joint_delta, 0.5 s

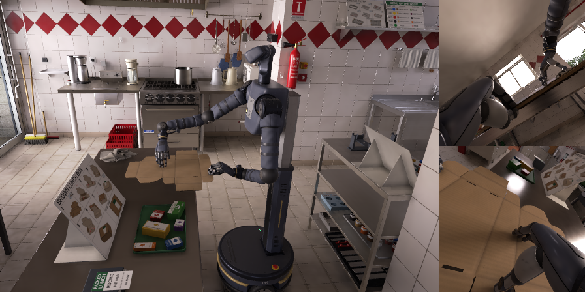R joints 50 14 -38 44 75 -77 -69, 602 -121 898, -14 4 -99, 19 98 1, 96, tips 15 -12 123, 21 106 124, 4 110 125, -13 107 122, -28 104 102. L joints 1 22 -82 89 -101 -84 114, 341 34 887, 90 -2 -43, -43 2 -90, 0, tips 15 -41 123, 17 -54 124, 4 -55 124, -12 -53 121, -27 -53 109. Torso joints 830. Base. Camera 538 1677 1740, -14 -91 -38, -99 14 3

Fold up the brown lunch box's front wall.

R509490491474489502500500t500500500i500500500m497493502r500500500l500500500 L500539532698607558334500t503474487i503516493m500506497r501505498l500500500 T499 B500500500
